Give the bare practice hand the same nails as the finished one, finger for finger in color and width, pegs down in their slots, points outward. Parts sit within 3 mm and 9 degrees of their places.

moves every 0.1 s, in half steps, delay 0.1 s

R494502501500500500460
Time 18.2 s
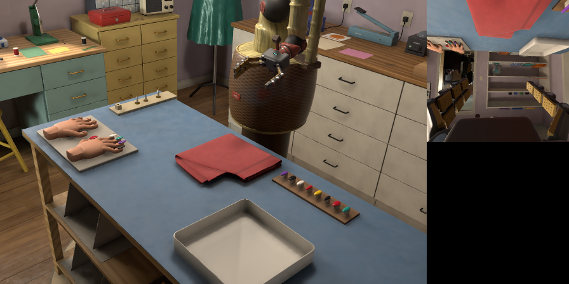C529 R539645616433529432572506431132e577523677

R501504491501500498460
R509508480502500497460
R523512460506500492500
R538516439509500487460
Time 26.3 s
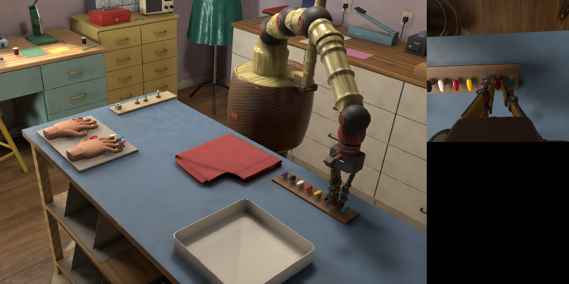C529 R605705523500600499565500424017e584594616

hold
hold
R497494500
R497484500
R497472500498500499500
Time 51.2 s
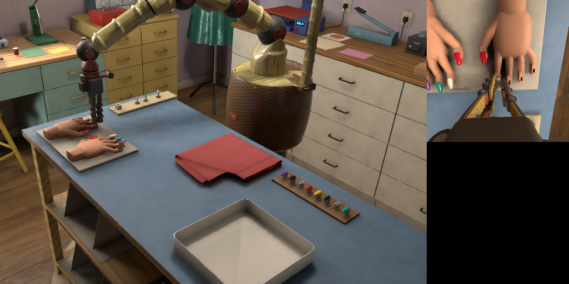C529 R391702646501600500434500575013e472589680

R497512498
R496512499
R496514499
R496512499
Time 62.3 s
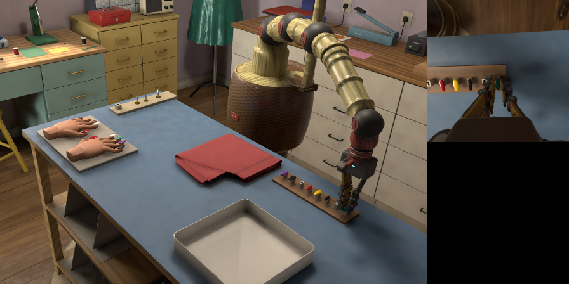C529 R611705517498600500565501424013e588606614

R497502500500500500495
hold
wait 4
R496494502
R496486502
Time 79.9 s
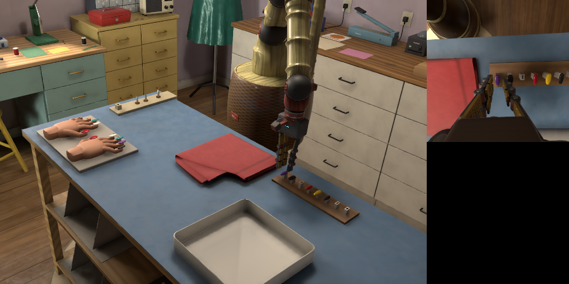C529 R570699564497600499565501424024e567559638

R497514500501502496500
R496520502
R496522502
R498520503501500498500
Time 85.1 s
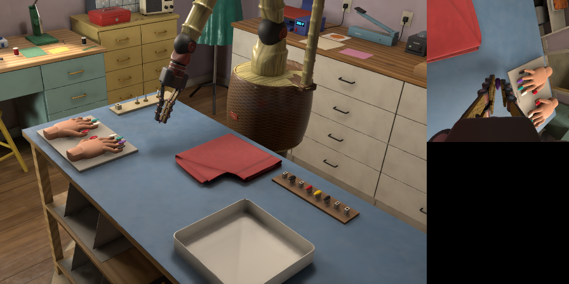C529 R457684619469591471414460469013e523544681

R383502554487552494500
R385504555487552494500
R385502555487552494500
R385502555485552494500
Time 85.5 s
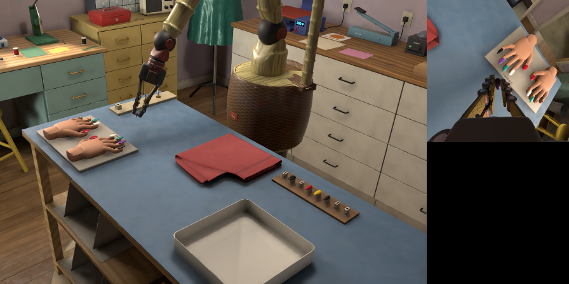C529 R434684630464590475407464505013e513548684

R386504554485552494500
R386504554485552494500
R386504554486552492500
R389510553492550484500
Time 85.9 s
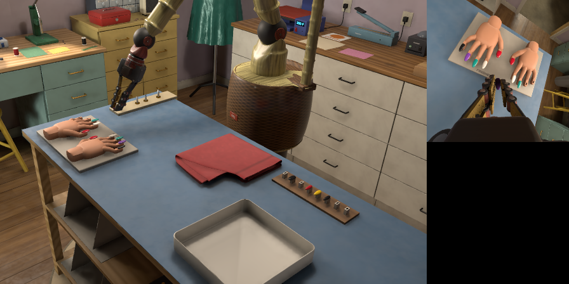C529 R412684641460589479414472542013e502553688

R391514550496546475500
R402524545504538466500
R416532539508528464500
R436542531512520462500
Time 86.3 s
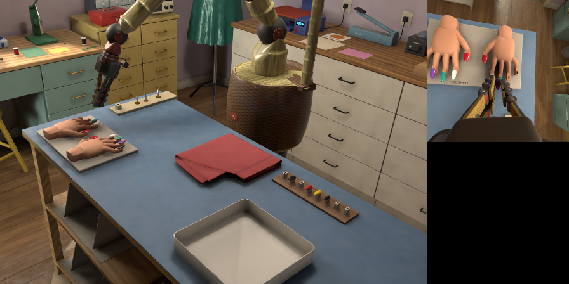C529 R391686652471595487428487568013e487565689

R452548522513512465500
R471552514511506471500
R485548504509502477500
R493538500505500486500
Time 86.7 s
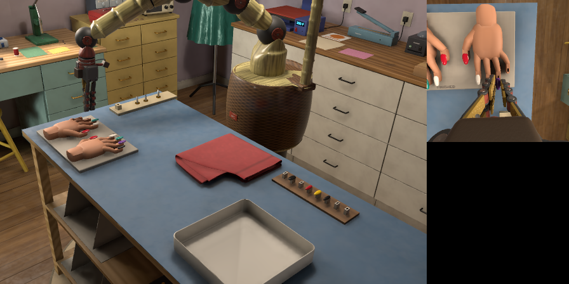C529 R381695658495600497434499575013e471586688

R497526498
R497516498
hold
hold
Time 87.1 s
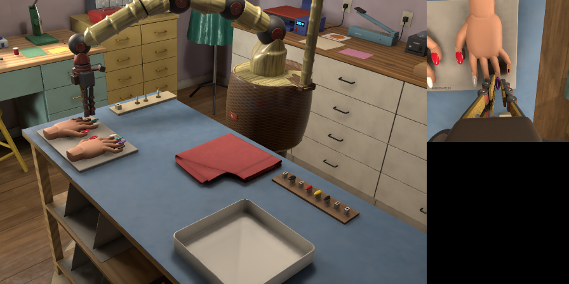C529 R380700658501600499434501575013e468594687

hold
hold
hold
R497502498
hold
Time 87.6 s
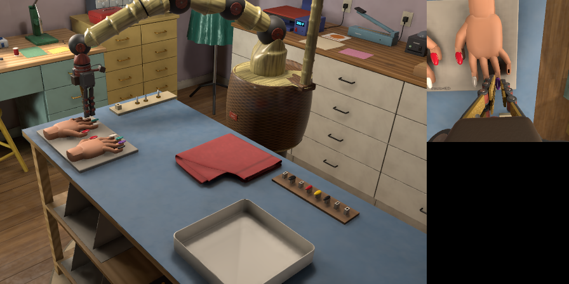C529 R380700658501600499434501575013e468595687

hold
R497506498
R498510496503502500500
R498512496
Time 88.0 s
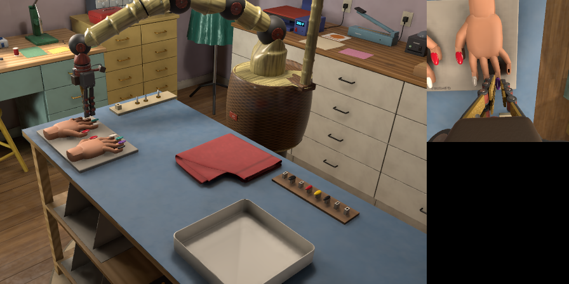C529 R380700658501600500434501575013e468594687

R496514495
R495512497
R495512497
R497512498
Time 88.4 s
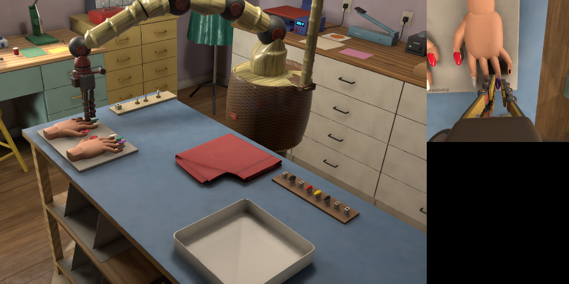C529 R381702658501600501434500575013e467596686

R497514498
R497512498
R497508498
hold
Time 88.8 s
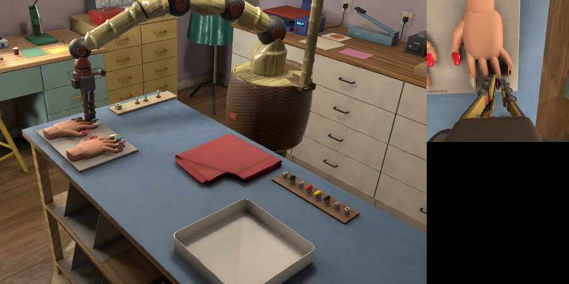C529 R381704658501600501434500575013e467597686

hold
R497504498500500500510
R497504498500500500507
hold
hold
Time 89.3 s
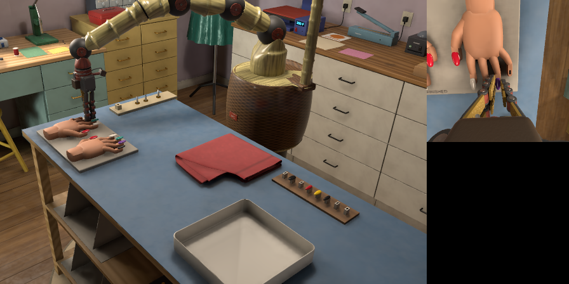C529 R381704658500600500434500575013e467596686

hold
hold
R495498497
R495490497
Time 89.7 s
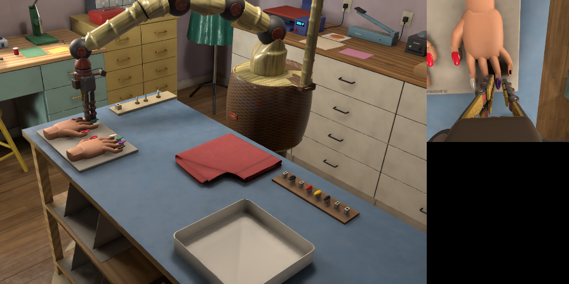C529 R381704658500600500434500575020e467596686

R495476497499500502500
R497462498496500509500
R505452493493498520504
R515444486489496529500
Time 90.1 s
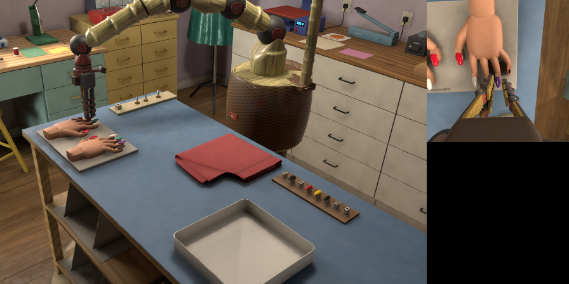C529 R380699657498600499434499575020e469592687

R530448475487492535500
R546456466486490537500
R563468456489484536500
R576476448491474533500
